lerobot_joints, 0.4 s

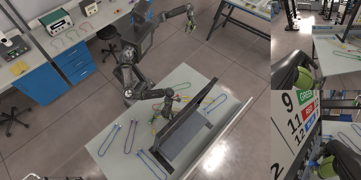R joints 57 53 -54 93 21 -101 144, 578 -450 201, 63 -13 -77, -28 -96 -6, 2, tips 12 34 125, 16 58 126, 7 45 63, -10 43 56, -22 42 51. L joints -20 63 51 103 111 -90 7, 333 421 287, -11 -63 -77, -99 17 1, 14, tips 15 -27 125, 15 -67 126, 6 -44 74, -10 -40 66, -22 -39 59. Torso joints 450. Base. Camera 588 -870 1322, -30 40 -87, 85 52 -6
{"right_j1.pos": 57.4, "right_j2.pos": 52.7, "right_j3.pos": -54.4, "right_j4.pos": 93.0, "right_j5.pos": 21.0, "right_j6.pos": -101.1, "right_j7.pos": 144.3, "right_grip.pos": 2, "right_thumb_x.pos": 12.2, "right_thumb_y.pos": 34.3, "right_thumb_z.pos": 124.7, "right_index_x.pos": 15.8, "right_index_y.pos": 57.8, "right_index_z.pos": 125.7, "right_middle_x.pos": 6.7, "right_middle_y.pos": 45.3, "right_middle_z.pos": 63.1, "right_ring_x.pos": -10.1, "right_ring_y.pos": 43.1, "right_ring_z.pos": 56.0, "right_little_x.pos": -21.7, "right_little_y.pos": 41.6, "right_little_z.pos": 50.8, "left_j1.pos": -19.8, "left_j2.pos": 62.9, "left_j3.pos": 51.2, "left_j4.pos": 102.6, "left_j5.pos": 111.1, "left_j6.pos": -89.6, "left_j7.pos": 6.6, "left_grip.pos": 14, "left_thumb_x.pos": 14.7, "left_thumb_y.pos": -26.7, "left_thumb_z.pos": 124.8, "left_index_x.pos": 15.5, "left_index_y.pos": -67.3, "left_index_z.pos": 125.7, "left_middle_x.pos": 6.2, "left_middle_y.pos": -43.7, "left_middle_z.pos": 74.2, "left_ring_x.pos": -10.3, "left_ring_y.pos": -40.1, "left_ring_z.pos": 65.8, "left_little_x.pos": -21.7, "left_little_y.pos": -38.7, "left_little_z.pos": 59.5, "t1.pos": 450.4, "forward.pos": 0.0, "left.pos": 0.0, "turn_left.pos": 0.0}

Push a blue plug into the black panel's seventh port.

{"right_j1.pos": 57.8, "right_j2.pos": 52.1, "right_j3.pos": -54.5, "right_j4.pos": 92.1, "right_j5.pos": 20.8, "right_j6.pos": -100.9, "right_j7.pos": 144.1, "right_grip.pos": 0, "right_thumb_x.pos": 14.9, "right_thumb_y.pos": 48.1, "right_thumb_z.pos": 120.8, "right_index_x.pos": 17.9, "right_index_y.pos": 44.7, "right_index_z.pos": 121.0, "right_middle_x.pos": 6.6, "right_middle_y.pos": 45.0, "right_middle_z.pos": 63.7, "right_ring_x.pos": -10.2, "right_ring_y.pos": 43.3, "right_ring_z.pos": 55.9, "right_little_x.pos": -21.0, "right_little_y.pos": 41.7, "right_little_z.pos": 51.4, "left_j1.pos": -19.8, "left_j2.pos": 63.0, "left_j3.pos": 51.1, "left_j4.pos": 102.6, "left_j5.pos": 111.1, "left_j6.pos": -89.6, "left_j7.pos": 6.6, "left_grip.pos": 14, "left_thumb_x.pos": 14.8, "left_thumb_y.pos": -26.7, "left_thumb_z.pos": 124.8, "left_index_x.pos": 15.4, "left_index_y.pos": -67.6, "left_index_z.pos": 125.7, "left_middle_x.pos": 6.1, "left_middle_y.pos": -44.1, "left_middle_z.pos": 73.6, "left_ring_x.pos": -10.3, "left_ring_y.pos": -40.0, "left_ring_z.pos": 65.8, "left_little_x.pos": -21.4, "left_little_y.pos": -38.7, "left_little_z.pos": 59.5, "t1.pos": 450.4, "forward.pos": 0.1, "left.pos": -0.1, "turn_left.pos": 0.0}
